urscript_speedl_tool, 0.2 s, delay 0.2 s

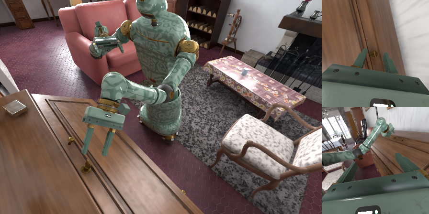R -240 356 754, 44 12 -89, -89 -3 -45, 110. L -169 413 224, -18 55 -81, -80 -56 -20, 46. Camera 1406, 4 70 71, 100 -6 0

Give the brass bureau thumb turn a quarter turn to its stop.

speedl(in_tool([-0.077, 0.019, 0.016, 0.00, -0.02, 0.10]), a=5) # right
rq_move(0) # right
speedl(in_tool([0.001, -0.003, 0.001, -0.01, 0.01, 0.02]), a=5) # left
rq_move(147) # left
